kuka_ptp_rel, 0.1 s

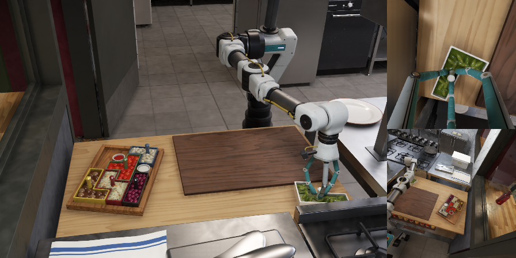R joints 102 3 -88 20 -92 88 36, 813 -45 825, 7 2 -100, -94 32 -6, 22, tips 0 -17 200, 16 9 199, -15 8 200. Torso joints 212. Base. Camera 1755 -620 1683, -85 13 -51, 15 99 0

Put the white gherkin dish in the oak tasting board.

GRIP(13.6)
SET_thumb({thumb_x 0.0, thumb_y 3.3, thumb_z 0.0})
SET_index({index_x -2.0, index_y -1.1, index_z 0.0})
SET_middle({middle_x 3.1, middle_y -0.5, middle_z 0.0})
